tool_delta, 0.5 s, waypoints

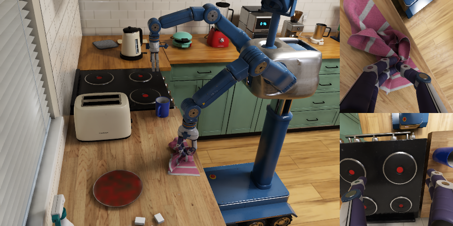R -62 728 1641, 0 100 0, 19 0 -98, 126, tips 0 -75 146, 12 74 147, -12 74 147. L 117 889 1050, 0 100 0, 89 0 -45, 0, tips 0 7 147, 12 -6 148, -12 -5 148. Camera 931, 3 54 84, 100 -5 0

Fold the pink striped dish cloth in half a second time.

R500500500500500500500 L496495493500500504500t500483492i500515494m500513494
